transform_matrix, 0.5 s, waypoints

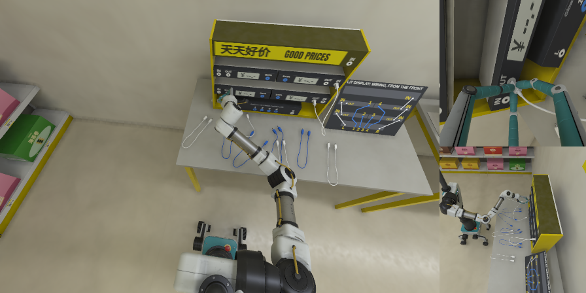R 883 66 178, 84 16 -51, -54 25 -81, 4, tips 0 -2 197, 11 7 199, -8 7 199. Base. Camera 146 4 960, 45 6 -89, 14 -99 0
matrix: 0.002 -0.536 0.845 0.883 -0.956 0.246 0.158 0.066 -0.292 -0.808 -0.512 0.178; gripper: 0.004; thumb: 0.000 -0.002 0.197; index: 0.011 0.007 0.199; middle: -0.008 0.007 0.199
base: 0.000 0.000 0.000

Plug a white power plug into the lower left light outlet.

matrix: 0.002 -0.533 0.846 0.881 -0.956 0.247 0.158 0.065 -0.293 -0.809 -0.510 0.176; gripper: 0.023; thumb: 0.000 0.004 0.195; index: -0.019 -0.006 0.185; middle: 0.023 -0.007 0.184
